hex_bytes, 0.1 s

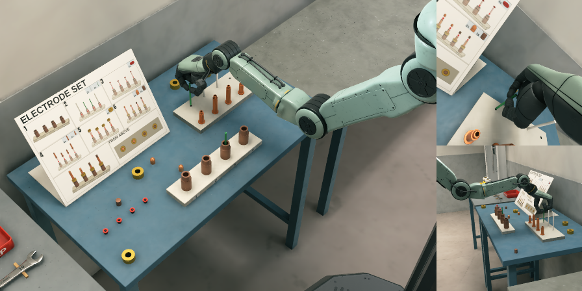R -92 1318 1454, -7 100 7, -73 -10 68, 0, tips 22 44 128, 26 64 130, 8 52 84, -14 49 74. Base. Camera 1402, 0 74 68, 100 0 0

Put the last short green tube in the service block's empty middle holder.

82F7C4772800800800FEF8008008008008008008008037EC80080D7EF800800800
